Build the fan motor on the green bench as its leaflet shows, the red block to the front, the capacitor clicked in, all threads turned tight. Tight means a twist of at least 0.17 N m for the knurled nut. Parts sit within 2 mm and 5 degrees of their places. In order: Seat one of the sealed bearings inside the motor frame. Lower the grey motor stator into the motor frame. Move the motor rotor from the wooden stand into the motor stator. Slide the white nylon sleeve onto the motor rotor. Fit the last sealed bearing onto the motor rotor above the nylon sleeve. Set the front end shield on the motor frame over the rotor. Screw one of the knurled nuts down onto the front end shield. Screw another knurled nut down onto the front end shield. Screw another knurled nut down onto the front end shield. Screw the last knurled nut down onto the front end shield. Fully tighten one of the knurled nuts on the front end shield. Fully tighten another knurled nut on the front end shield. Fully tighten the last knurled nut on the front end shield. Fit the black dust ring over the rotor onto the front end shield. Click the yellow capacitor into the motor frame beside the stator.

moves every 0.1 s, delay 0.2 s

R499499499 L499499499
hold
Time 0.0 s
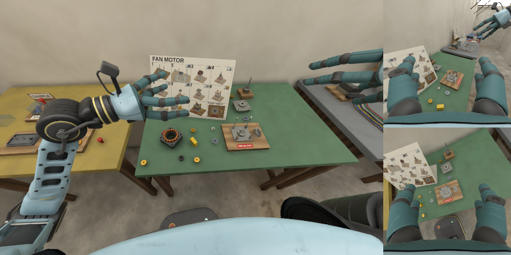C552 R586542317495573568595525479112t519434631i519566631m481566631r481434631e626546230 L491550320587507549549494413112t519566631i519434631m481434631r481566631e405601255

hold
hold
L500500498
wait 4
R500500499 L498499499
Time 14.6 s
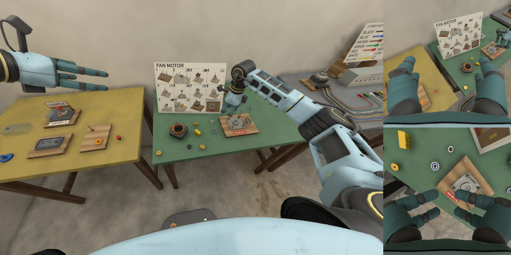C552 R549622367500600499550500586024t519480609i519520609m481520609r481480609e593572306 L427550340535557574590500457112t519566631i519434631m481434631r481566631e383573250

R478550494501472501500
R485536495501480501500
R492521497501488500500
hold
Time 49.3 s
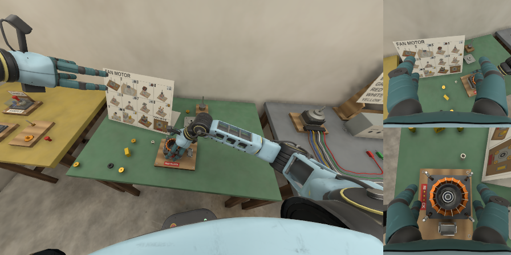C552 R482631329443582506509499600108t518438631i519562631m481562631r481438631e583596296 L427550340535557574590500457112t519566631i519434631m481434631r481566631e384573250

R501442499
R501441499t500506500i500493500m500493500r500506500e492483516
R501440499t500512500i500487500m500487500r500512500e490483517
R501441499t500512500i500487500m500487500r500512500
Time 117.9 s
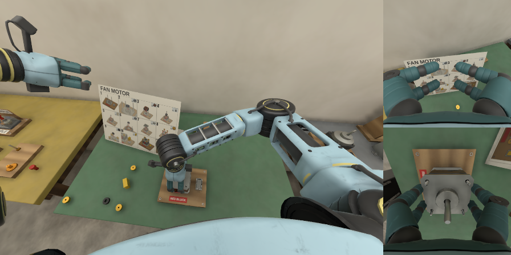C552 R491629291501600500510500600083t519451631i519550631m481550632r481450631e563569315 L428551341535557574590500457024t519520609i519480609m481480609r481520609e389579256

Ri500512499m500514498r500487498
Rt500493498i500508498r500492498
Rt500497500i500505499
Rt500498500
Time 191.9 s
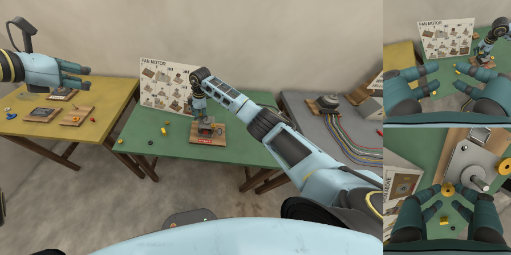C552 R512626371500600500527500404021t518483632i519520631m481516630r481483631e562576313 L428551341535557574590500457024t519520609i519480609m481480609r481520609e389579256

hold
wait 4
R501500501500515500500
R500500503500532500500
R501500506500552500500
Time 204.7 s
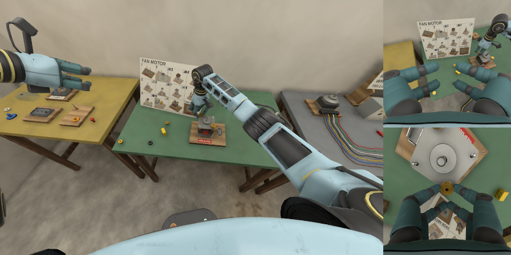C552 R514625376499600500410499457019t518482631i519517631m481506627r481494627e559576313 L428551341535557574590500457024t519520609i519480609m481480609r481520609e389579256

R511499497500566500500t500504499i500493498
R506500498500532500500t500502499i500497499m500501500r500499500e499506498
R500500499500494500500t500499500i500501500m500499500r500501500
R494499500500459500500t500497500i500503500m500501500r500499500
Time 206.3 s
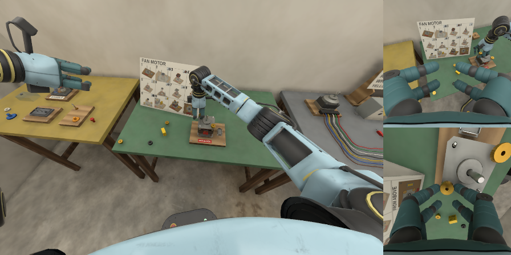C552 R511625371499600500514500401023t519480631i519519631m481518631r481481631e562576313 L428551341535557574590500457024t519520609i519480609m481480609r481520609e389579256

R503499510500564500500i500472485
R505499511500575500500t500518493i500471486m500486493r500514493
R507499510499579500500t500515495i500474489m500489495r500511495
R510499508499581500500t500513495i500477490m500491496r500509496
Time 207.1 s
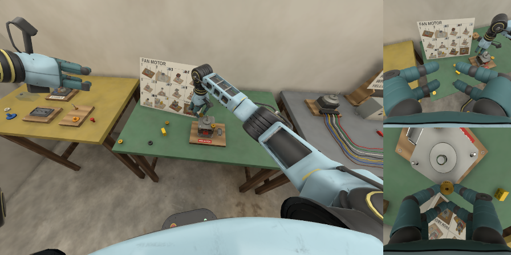C552 R514625376499600500406499467019t518482630i519517631m481506627r481494627e559576312 L428551340535557574590500457024t519520609i519480609m481480609r481520609e389579255

R512499497500566500500t501505499i500490497m500501500r500499500
R506499497500532500500t500502500i500496499m500500499r500500499
R500499499500494500500t499499500i500501500
R494499499500459500500t499497500i500503500m500502500r500498500
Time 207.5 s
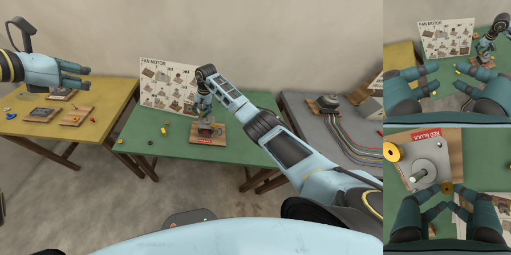C552 R518625376499600500405499533020t519481631i519518631m481507628r481493628e559579311 L428551340535557574590500457024t519520609i519480609m481480609r481520609e389579256

R491500499500437500500t500496499i500503499m500503500r500496500
R489499498501425500500
R489499496501420500500t501500500i500502500m500508502r500492502
R490499493501419500500m500510503r500491503
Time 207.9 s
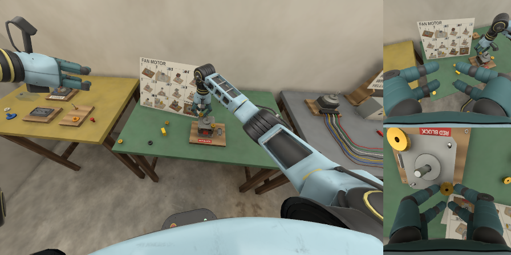C552 R515625376499600500401499484027t518478630i519521631m481510627r481490627e559577313 L428551341535557574590500457024t519520609i519480609m481480609r481520609e389579256

R492499490501418500500t500501501m500510503r500491503
R494499488500418500500m500507502r500493502e504499500
R496499487500419500500t500499500m500505501
R498500488500428500500m500503501r500497501
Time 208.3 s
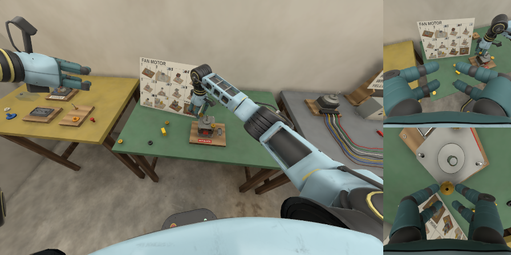C552 R512625374499600501449500414028t518478631i519522631m481519630r481481630e560575313 L428551341535557574590500457024t519520609i519480609m481480609r481520609e389579256

R500500489500439500500
R501500492500459500500
R502499495500477500500
hold
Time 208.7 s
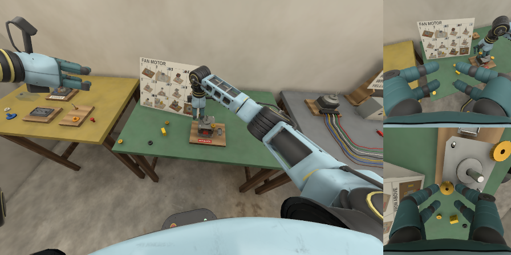C552 R511625371499600500512500401029t519478631i519522631m481522631r481478631e562575313 L428551341535557574590500457024t519520609i519480609m481480609r481520609e389579256

hold
hold
hold
Rt500504500i500495500m500495500r500505500
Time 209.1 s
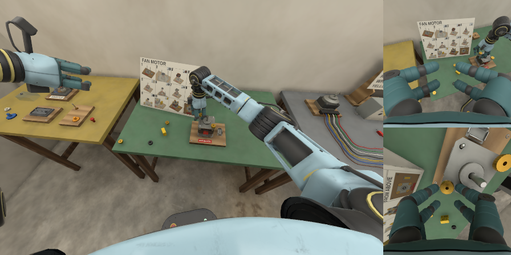C552 R511625370499600500525500403028t519478631i519522631m481522631r481478631e563575313 L428551341535557574590500457024t519520609i519480609m481480609r481520609e389579256

R503500500500504500500
R503500502500517500500t500504500r500504500
R501500505500533500500t500503499i500494498m500495498r500506498
R501499508500552500500t500510496i500483493m500484494r500516494
R502499510500566500500t500517493i500473487m500475488r500525488
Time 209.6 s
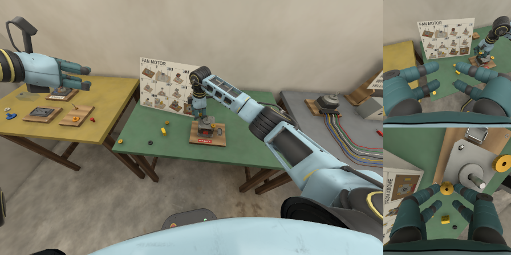C552 R512625371499600500521500402022t519480631i519519632m481518631r481482631e563575313 L428551341535557574590500457024t519520609i519480609m481480609r481520609e389579256

R505499510500575500500m500479490r500520490
R507499510500580500500t500514495i500475489m500488494r500512494
R509499509500581500500t500511496i500479491m500493497r500507497e491503498
R511499507500582500500t500509497i500481493m500495498r500505498e493505497
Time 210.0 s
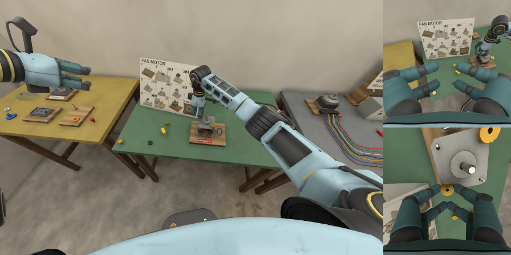C552 R512625374499600500460500408019t519483630i519518631m481506627r481495627e560575313 L428551341535557574590500457024t519520609i519480609m481480609r481520609e389579256

R513499504500582500500t500508498i500484494m500497499r500503499
R514499502500581500500t500507498i500486495m500499500r500501500
R513499499500574500500t500506498i500487495m500500501r500500501
R511499498500560500500t500504499i500491497m500501500r500499500
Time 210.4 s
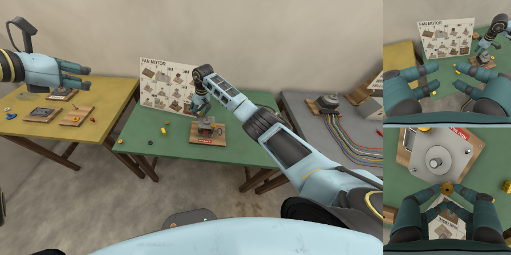C552 R515625376499600500401499483020t519482630i519518631m481506627r481494627e559577312 L428551341535557574590500457024t519520609i519480609m481480609r481520609e389579256

R506499499500525500500t500502500i500497500m500500499r500500499
R500499500500488500500t500499500i500501500m500500499r500500499
R494499501500455500500t500497500i500503500m500502500r500498500
R491500500500435500500t500496499i500504499m500503500r500497500
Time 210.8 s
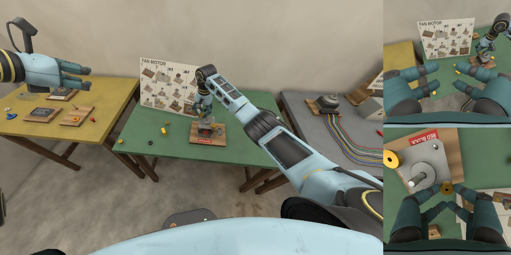C552 R518625376499600500407499537021t519481631i519518631m481508628r481493628e560579312 L428551341535557574590500457024t519520609i519480609m481480609r481520609e389579256

R489499497501424500500
R489499495501420500500t500499500i500501500m500508502r500492502
R490499492501419500500m500510503r500490503
R492499490500418500500m500510503r500490503e501498500
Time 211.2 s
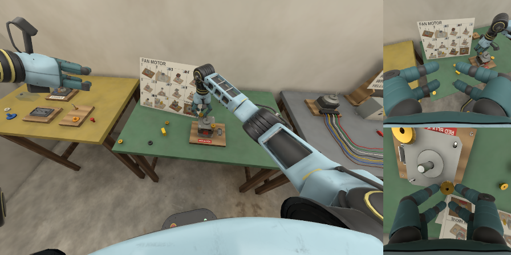C552 R515625376499600500402499482028t519478630i519522631m481510627r481490627e559576312 L428551341535557574590500457024t519520609i519480609m481480609r481520609e389579256

R494499488500418500500m500507502r500493502
R496499487500419500500t500504500i500495500m500500501r500500501
R498500487500425500500
R501500489500437500500
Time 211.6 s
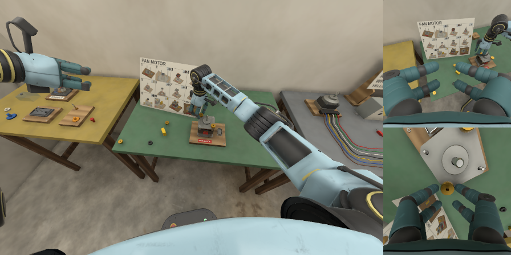C552 R512625374499600500451500413028t519478631i519522631m481519630r481481630e560575313 L428551341535557574590500457024t519520609i519480609m481480609r481520609e389579256

R501499494500472501500t500504499i500491497m500492498r500508498
R501499501500510501500t500515494i500475488m500477489r500523489
R501499506500544501500t500524488i500463478m500466479r500534479
R502499509500565500500t500520490i500468482m500475485r500525485
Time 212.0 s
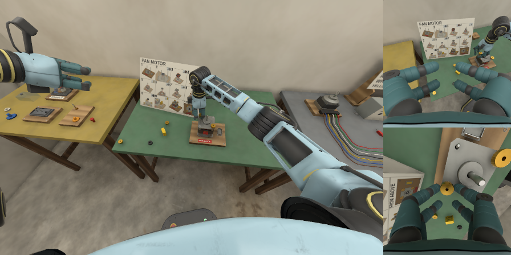C552 R512625371499600500517500402022t519481631i519519631m481517631r481483631e563575313 L428551341535557574590500457024t519520609i519480609m481480609r481520609e389579256

R504499510499575500500t500518493i500470485m500484492r500516492
R506499510499580500500t500516494i500473487m500487494r500513494e486501499
R509499509500581500500t500515495i500474488m500488495r500512495
R511499507500582500500t500513495i500476489m500490495r500510495
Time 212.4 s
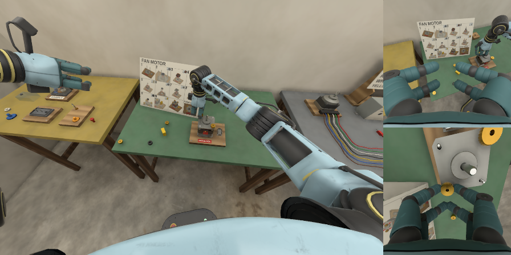C552 R512625373499600500463500407018t519483629i519518631m481505626r481495626e560575313 L428551341535557574590500457024t519520609i519480609m481480609r481520609e389579256

R513499505500582500500t500511497i500479492m500493497r500507497
R513499502500581500500t500509497i500483493m500496498r500504498
R513499500499576500500t500508498i500485495m500498499r500502499
R512499498499563500500t500506498i500489496m500499499r500501499
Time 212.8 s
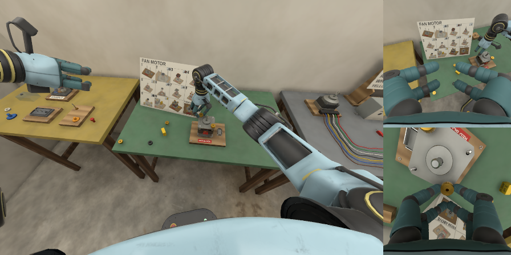C552 R515625376499600500405499469019t519483630i519518631m481506627r481494627e559577313 L428551341535557574590500457024t519520609i519480609m481480609r481520609e389579256

R506499499500528500500t500502500i500496499m500499500r500501500
R500499500500490500500t500499500i500501500m500501500r500499500
R494499501501456500500t500497500i500503500m500503500r500497500
R491499500501435500500t500497500i500503500m500503500r500497500
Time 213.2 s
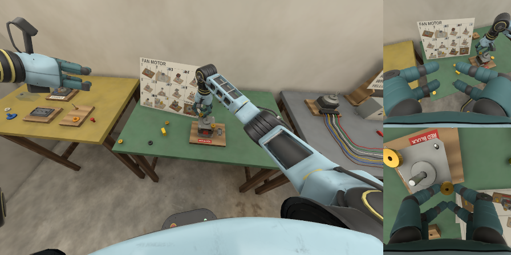C552 R518625376499600500407499536021t519481631i519519631m481507627r481493627e560578312 L428551341535557574590500457024t519520609i519480609m481480609r481520609e389579256

R489499498501425500500e493493503
R490499494501420500500t500499500m500503501r500497501e496496502
R490499492501419500500m500508502r500492502
R492499490501418500500m500510503r500490503
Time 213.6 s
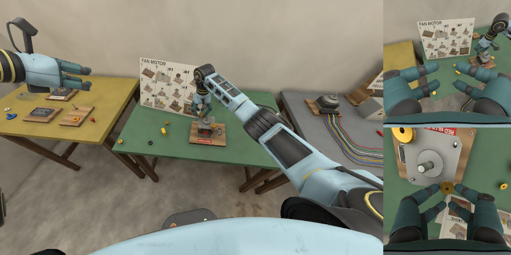C552 R515625376499600500404499472027t519479631i519522631m481510628r481490628e559576313 L428551341535557574590500457024t519520609i519480609m481480609r481520609e389579256

R494500488501418500500m500509503r500490503
R496500487500419500500t500504500i500495500m500502502r500497502
R499500487500425500500
R501499489500437500500t499500500i500499499m500500501r500501500
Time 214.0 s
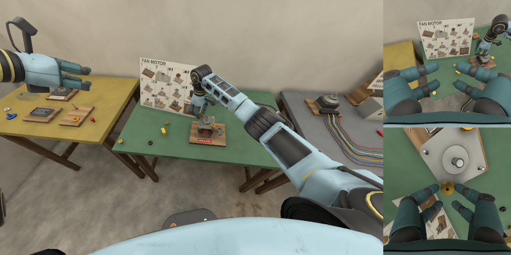C552 R512625374499600501451500413027t519478631i519522631m481518630r481482630e560576313 L428551341535557574590500457024t519520609i519480609m481480609r481520609e389579256

R501499494500472500500t500506498i500488496m500488496r500512496
R501499501500510500500t500515494i500475489m500476489r500524489
R501499506500544500500t500521491i500468484m500470483r500530484
R502499510500565500500t500518492i500472485m500480488r500520488
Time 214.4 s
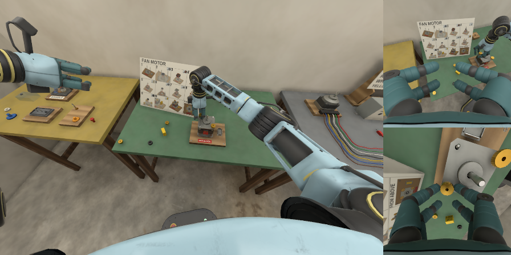C552 R512625371499600500517500401021t519481630i519518631m481514630r481486630e563575313 L428551341535557574590500457024t519520609i519480609m481480609r481520609e389579256

R504499511500575500500t500516494i500474488m500487493r500514493e485502499
R507499510500580500500t500513496i500477491m500490496r500510496
R509499509500581500500t500512497i500479492m500492497r500508497
R511499507499582500500t500510497i500481493m500494498r500506498
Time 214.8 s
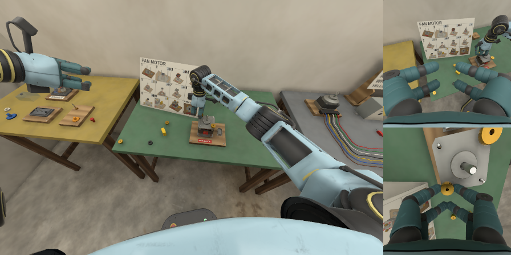C552 R512625374499600500453500412019t519483630i519518631m481505626r481494626e559575313 L428551341535557574590500457024t519520609i519480609m481480609r481520609e389579256

R513500504499582500500t500508497i500485494m500497499r500503499
R514500502500581500500t500505498i500488496m500501500r500500501
R513500499500576500500t500504499i500491497m500503501r500497501
R511499498500563500500t500503499i500494498
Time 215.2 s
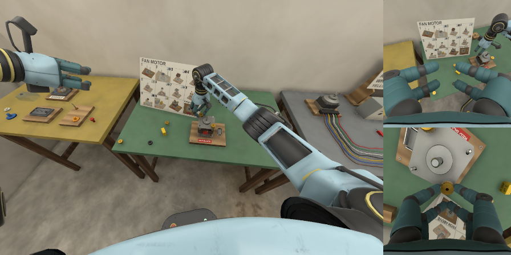C552 R515625376499600500405499469019t519483631i519518631m481506627r481494627e558576313 L428551341535557574590500457024t519520609i519480609m481480609r481520609e389579256

R506499498500528500500t500501500i500498500m500499500r500500499
R500500500500490500500t500499500i500501500m500499500
R495500501500456500500t500498500i500503500m500501500r500499500
R491500500501435500500t500496500i500504500m500504500r500496500e491493503
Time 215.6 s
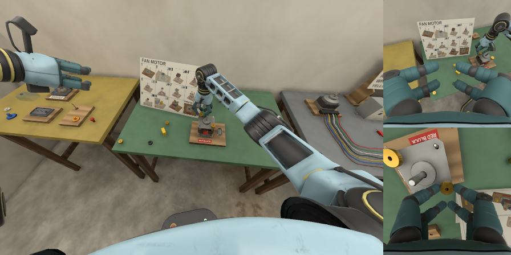C552 R518625376499600500407499537021t519481631i519518631m481508628r481492628e560578312 L428551341535557574590500457024t519520609i519480609m481480609r481520609e389579256

R489499497501424500500
R489499494501420500500t500499500i500501500m500507501r500493501
R490499492501419500500m500509502r500492502
R492499490501418500500m500509502r500491502
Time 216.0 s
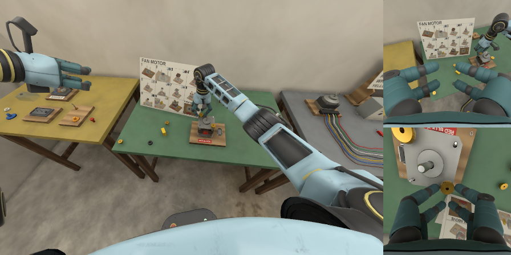C552 R515625376499600500402499482028t519478631i519522631m481510628r481490628e559577312 L428551341535557574590500457024t519520609i519480609m481480609r481520609e389579256

R494499489501418500500m500507502r500493502
R496499487500420500500m500505501
R498500488500429500500m500503501r500497501
R501500489500441500500r500498501
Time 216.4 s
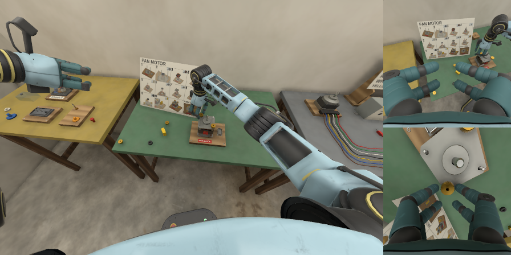C552 R512625374499600501451500413028t519478631i519522631m481519630r481481630e560576313 L428551341535557574590500457024t519520609i519480609m481480609r481520609e389579256

R501499492500461500500
R502499495500478500500
hold
hold
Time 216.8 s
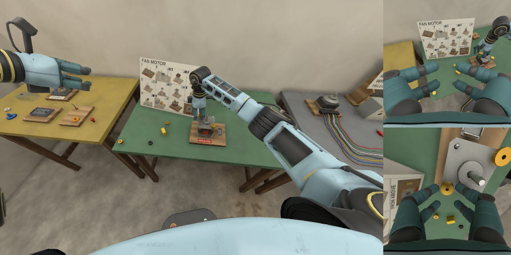C552 R512625371499600500517500401028t519478631i519522631m481522631r481478631e563575313 L428551341535557574590500457024t519520609i519480609m481480609r481520609e389579256

hold
hold
R503500500500501500500t500505500i500496499m500495500r500505500
R503500501500504500500t500507498i500487496m500488497r500512497
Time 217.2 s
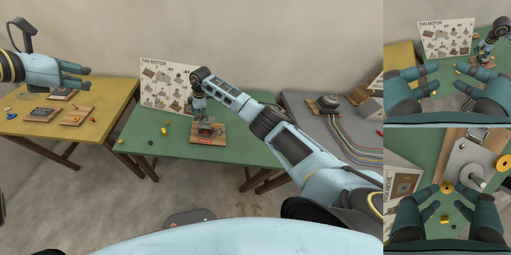C552 R512625370499600500525500403028t519478631i519522631m481522631r481478631e564575313 L428551341535557574590500457024t519520609i519480609m481480609r481520609e389579256

R503500503500517500500t500518493i500470487m500472488r500528488
R502500505500533500500t500527486i500459475m500461475r500539475
R502499508500552500500t500522490i500466481m500474484r500526484
R504499510500567500500t500515494i500474488m500489494r500511494e486502499
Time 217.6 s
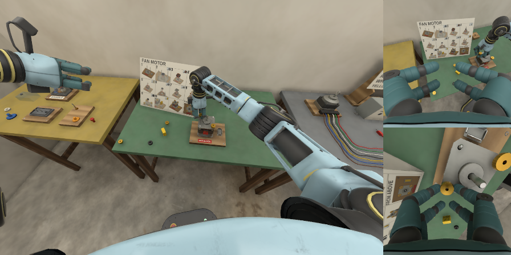C552 R512625371499600500517500401019t519482630i519517630m481506626r481494626e563575313 L428551341535557574590500457024t519520609i519480609m481480609r481520609e389579256

R506499511500576500500t500512495i500477489m500492496r500508496
R509499510500580500500t500511496i500479491m500494497r500506497
R511499508500582500500t500510496i500480491m500494497r500506497
R513499506500582500500t500510497m500495498r500505498
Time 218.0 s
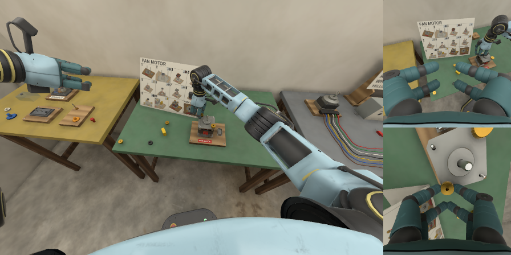C552 R513626375499600500441499419019t518483630i519518631m481506626r481494626e559576313 L428551341535557574590500457024t519520609i519480609m481480609r481520609e389579256

R514499504499582500500i500480492
R515499501499581500500t500510497
R514499499499574500500t500509497i500481492m500495498r500505498
R511499497500560500500t500507498i500486495m500497499r500503499
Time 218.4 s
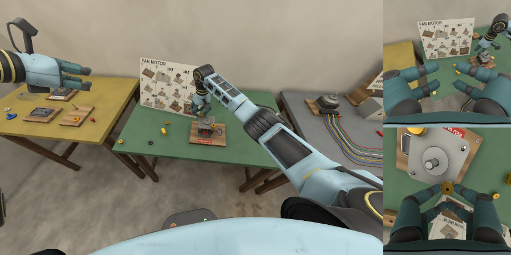C552 R516625376499600500400499494019t518483630i519518631m481506626r481494627e559577312 L428551341535557574590500457024t519520609i519480609m481480609r481520609e389579256

R506499498500525500500t500502499i500495498m500499499r500501499
R500499500500487500500t500499500i500501500m500501500r500499500
R494499501500454500500t500497500i500503500m500503500r500497500e491493503
R491499500501434500500t500497500m500503500r500497500
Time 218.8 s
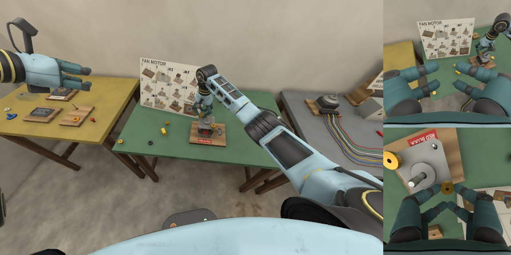C552 R518625376499600500407499537021t518482630i519519631m481507627r481493627e561579312 L428551341535557574590500457024t519520609i519480609m481480609r481520609e389579256

R488499497501424500500
R489499494501420500500t500501500
R490499492501419500500t500501500
R492499490501418500500m500505501r500495501
